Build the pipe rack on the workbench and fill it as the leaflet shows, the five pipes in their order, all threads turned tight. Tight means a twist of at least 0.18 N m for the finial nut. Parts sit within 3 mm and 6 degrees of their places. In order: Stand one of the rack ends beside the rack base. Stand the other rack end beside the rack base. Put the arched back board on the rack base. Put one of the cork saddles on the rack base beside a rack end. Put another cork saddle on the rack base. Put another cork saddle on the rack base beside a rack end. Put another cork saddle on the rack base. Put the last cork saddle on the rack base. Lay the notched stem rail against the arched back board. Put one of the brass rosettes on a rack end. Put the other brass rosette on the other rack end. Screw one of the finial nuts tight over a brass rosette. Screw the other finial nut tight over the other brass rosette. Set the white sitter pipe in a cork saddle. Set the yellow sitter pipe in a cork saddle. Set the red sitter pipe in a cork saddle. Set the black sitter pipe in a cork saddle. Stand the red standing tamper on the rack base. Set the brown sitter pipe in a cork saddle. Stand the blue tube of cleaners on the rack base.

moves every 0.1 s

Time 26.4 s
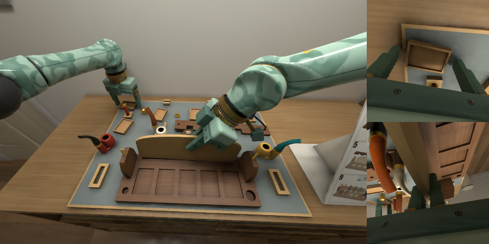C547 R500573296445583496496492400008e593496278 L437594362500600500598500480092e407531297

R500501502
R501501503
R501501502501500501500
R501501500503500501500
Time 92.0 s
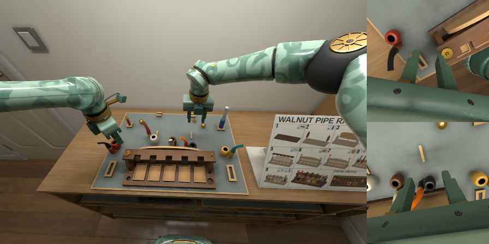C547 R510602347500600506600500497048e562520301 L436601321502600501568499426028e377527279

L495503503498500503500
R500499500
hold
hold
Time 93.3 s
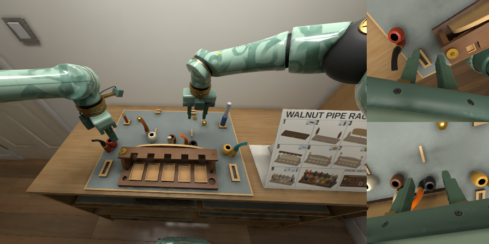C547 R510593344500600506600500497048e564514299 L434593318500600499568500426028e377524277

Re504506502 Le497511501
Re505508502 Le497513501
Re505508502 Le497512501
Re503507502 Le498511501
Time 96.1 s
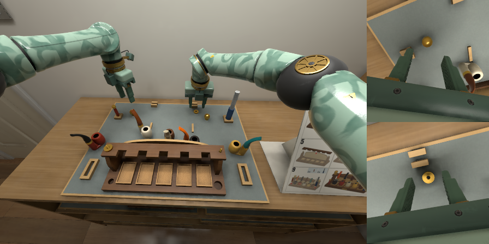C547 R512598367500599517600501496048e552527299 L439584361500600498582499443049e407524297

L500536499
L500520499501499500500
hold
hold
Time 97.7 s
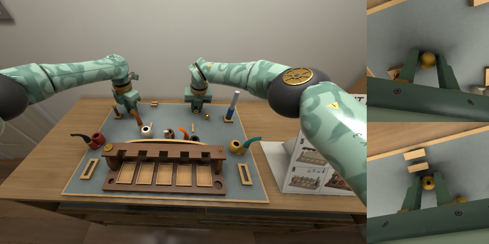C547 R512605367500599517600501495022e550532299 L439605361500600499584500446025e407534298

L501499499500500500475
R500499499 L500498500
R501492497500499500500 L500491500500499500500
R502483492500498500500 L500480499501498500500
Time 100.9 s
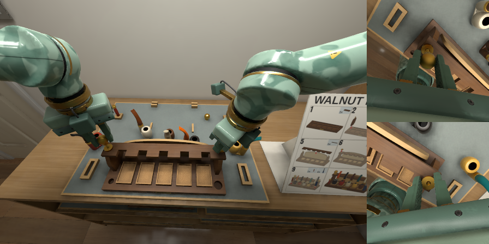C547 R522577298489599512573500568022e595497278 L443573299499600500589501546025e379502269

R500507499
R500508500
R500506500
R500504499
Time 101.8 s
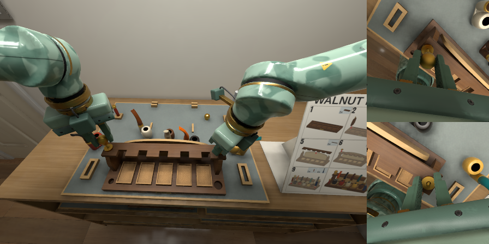C547 R522580298488599512573501568021e595499280 L443573299499600499589501546025e379502269

hold
hold
hold
R501496502 L500500499
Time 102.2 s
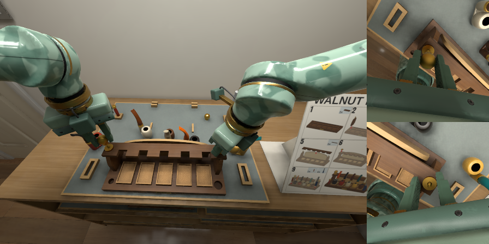C547 R522580298488599512573501568028e595499280 L443573299499600499589501546025e379502269

R501489507500502499500 L500502499
R500486517500507499500 L500504500500499500500
R500488530499513499500 L499505500
R501492537497516498500 L500505499
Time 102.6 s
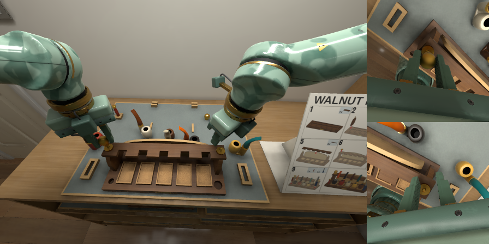C547 R522575306490599512580500560028e594497280 L442575299499600499588501547025e379503269

R502496537497517498500 L500505499
R501499535498518499500e484501509 L500505500
R501502533498518499500 L500504499
R501504532498517499500 L500502499
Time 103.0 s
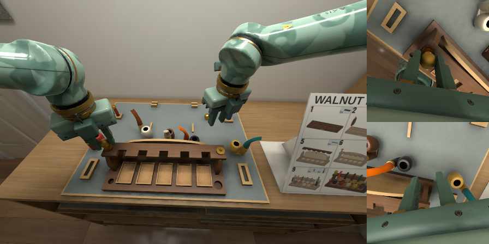C547 R523574321495599509593501536028e586498284 L443577299499600499588501547025e379504270

R501506531498518499500
R501509529498518499500
R501512528498517499500
R500515528498517499500
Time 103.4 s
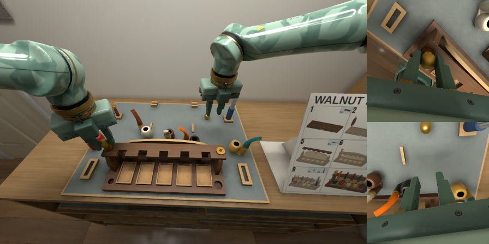C547 R523578335499600506599501510028e579503289 L443577299499600499588501547025e379504270

R500519527497518500500
R500521527498518500500
R500523528498517500500
R500524526498515501500
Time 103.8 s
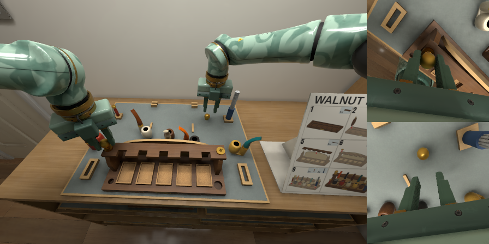C547 R523587348500600501598500483028e570513295 L443577299499600499588501547025e379504270

R500524521499512501500
R500518513500508500500
R500508505
hold
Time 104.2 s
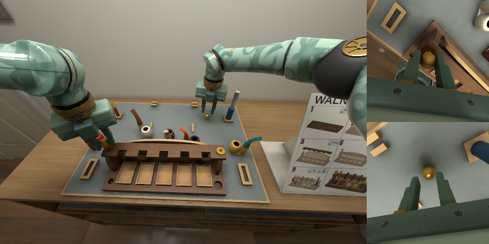C547 R523595354499600499595501470028e564521298 L443577299499600499588501547025e379504270

hold
R501503499500500500521 L500500500500522499500
R501508499 L500501500500545499500
R501513499 L500501499500552500500
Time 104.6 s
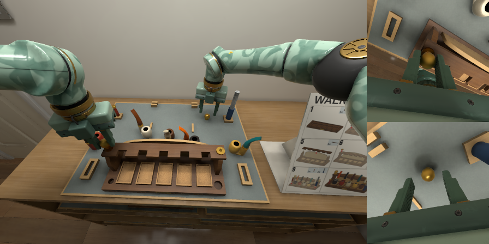C547 R523597354499600500595501470049e564522298 L443577299500600499599500515025e378507270

R500516500 L500501499500553500500
R500515500 L500501499500553500500
R500511499 L500502499500553500500
R500506499 L500502499500553500500
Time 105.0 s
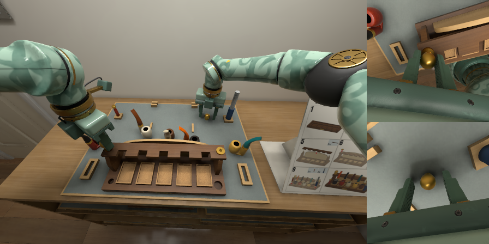C547 R523603354499600499596500470049e564526299 L443577299500600499579500439025e376513271

L500502499500553500500
L499502499500552500500
L499502499500552500500
L500502499500553500500
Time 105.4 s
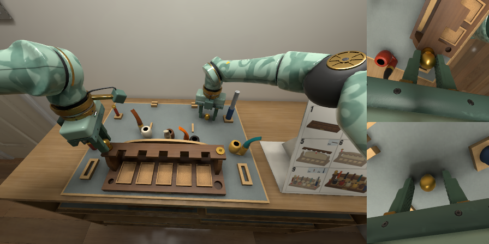C547 R523604354499600500596501470049e564526299 L442577299500600499512499401025e375518272

L500503500500553500500
L500503499500553500500
L499503499500553500500
L499503499500553500500e499510501
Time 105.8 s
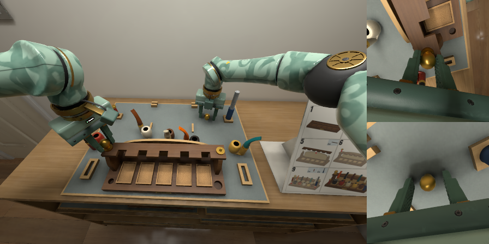C547 R523603354499600500596501470049e564526299 L443577299500600499444499417025e375523273

L500503500500552500500
L500503500500553500500
L500503499500553500500
L499503499500553500500
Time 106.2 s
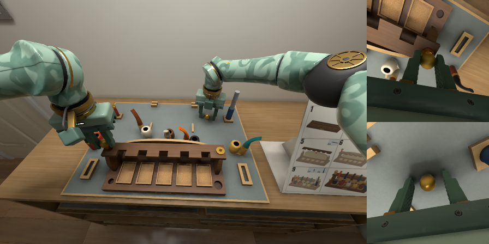C547 R523603354499600500596501470049e564526299 L443577299500600499400499493025e375528274

L499503499500553500500
L500503499500553500500
L500503499500553500500
L500503499500553500500
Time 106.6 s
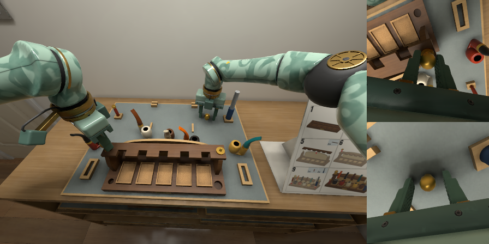C547 R523603354499600500595501470049e564526299 L442577299500600500426500567025e375533275

L500503499499553500500
L500503499499553500500
L500503499500549500500
L500503499500531500500
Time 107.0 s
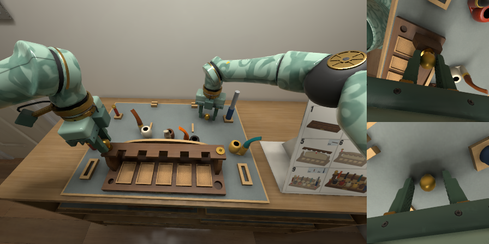C547 R523603354499600500596501470049e564526299 L442577299500600500494500600025e376538275

L500503499499511500500
L500503499499502500500
hold
R500499500500500500460 L500503499500500500510
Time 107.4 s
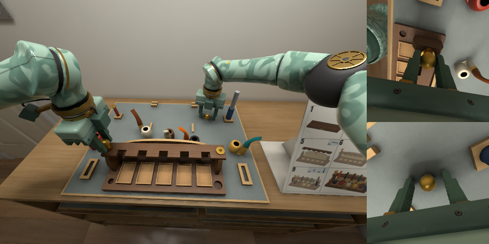C547 R523603354499600500595501470049e564526299 L442577299500600499504501600025e376539275

R500499500500500500460 L500503499500500500507
R500500500500500500461
hold
R500498499 L500499499500496500500
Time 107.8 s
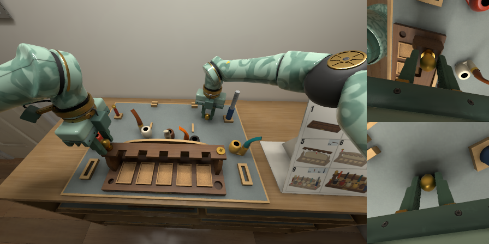C547 R523603354499600500595501470025e564526299 L442578299500600499504501600032e376539275

R500491496500499500500 L500499500500477500500
R500482492501498500500 L500499500500458500500
R500471484500496500500 L501499499500450500500
R500462477500493500500 L501499499500447500500
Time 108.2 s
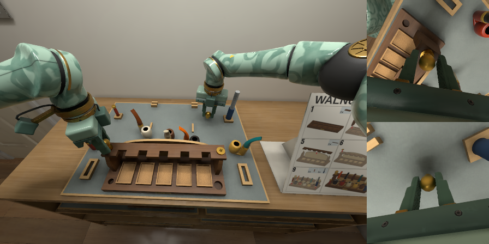C547 R523596350499600500596501474025e568519297 L443578299500600499453501588032e375535275

R500458473500491500500 L500499499500447500500
R501458471499490500500e516464486 L500499499500448500500
R500459469499489500500 L500499500500448501500
R500461466499488500500 L500499500500447501500
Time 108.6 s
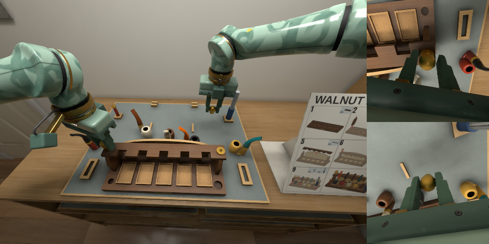C547 R523580340499600501599501486025e576504291 L443578299500600499407500536032e375530274

R500468461499488499500 L501498499500447500500e500486498
R500476456499488499500 L501498499500448500500
R500485452499489500500 L500499500500448500500
R500493450499489500500 L500499500500448500500
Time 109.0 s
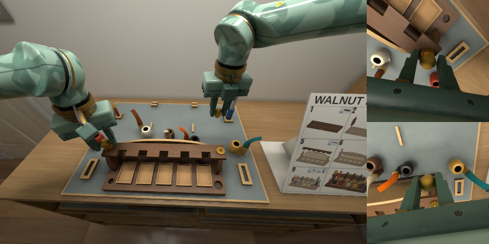C547 R523568319500600501600500506025e584495283 L443578299500600499414499448032e375525274

R500499450499490500500 L500499500500447500500
R500503451499491500500 L500499500500447500500
R500509461499493500500 L501499499500447500500
R500514475499495500500 L501499499500448501500e502485499
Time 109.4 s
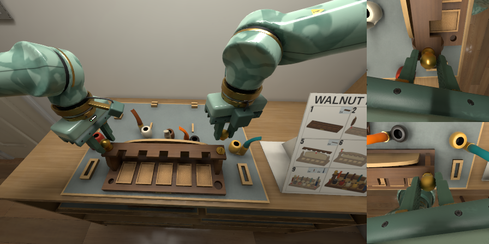C547 R523569300500600501598500520025e589493279 L443577299500600499479499402032e375521273

R500511488 L500499500500448501500
L500499500500447500500
R500499498 L500500500500447499500
L500500499500448500500
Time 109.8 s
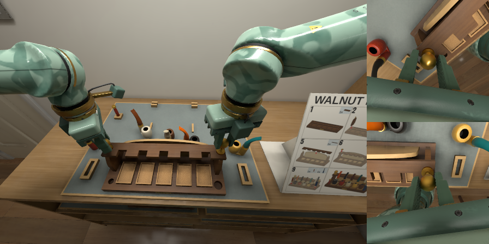C547 R523572297500600500598500522025e590494280 L443578299500600500555500417032e376515272

L500499499500447500500
R500500500 L501499500500448500500
L501499500500447500500
L500499500500447500500
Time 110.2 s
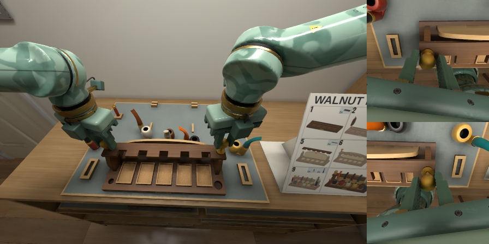C547 R523572297500600500598500522025e590494280 L443578299499600500598501482032e378510271

L500499499500447500500e504483496
L500500499500448499500
L500499500500448500500e501493498
L500499500500451500500
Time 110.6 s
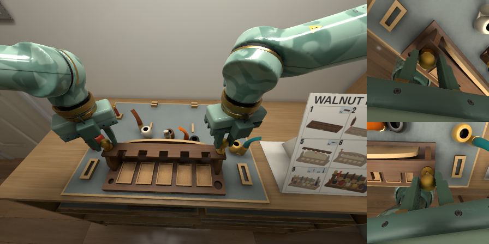C547 R523572297500600500598500522025e589494280 L443578299499600499580501559032e379505270

L500500500500470500500
L500500499500490500500
hold
hold
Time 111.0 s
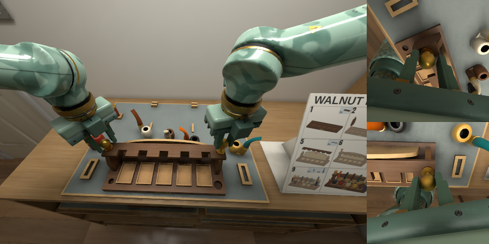C547 R523572297500600500598500522025e590494280 L443578299499600499562501579032e380503270

L500499499500500500468
hold
hold
hold
L500499500500504500500
